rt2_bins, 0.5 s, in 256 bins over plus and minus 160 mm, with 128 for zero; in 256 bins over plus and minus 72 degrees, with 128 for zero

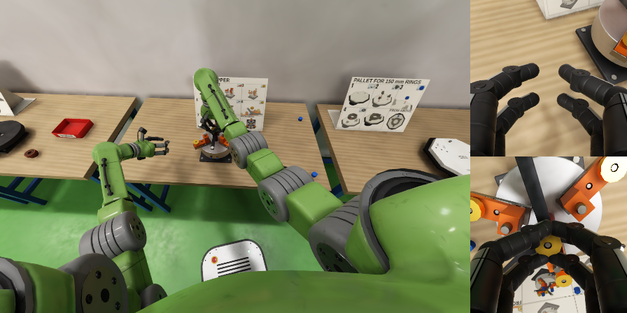R 662 -24 171, 0 0 -100, 48 87 0, 0, tips 20 -2 143, 18 7 145, -18 6 144, -18 -6 144. L 642 230 141, 61 -46 -64, -60 -80 0, 19, tips 18 18 147, 18 -18 147, -18 -18 147, -18 18 146. Base. Camera 106 -13 743, 54 -12 -83, -21 -98 0

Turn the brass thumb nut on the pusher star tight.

0 128 128 128 128 128 43 255 128 121 132 128 137 134 128 138 134 128 118 135 128 128 128 128 128 128 215 128 128 128 128 128 128 128 128 128 128 128 128 128 128 128
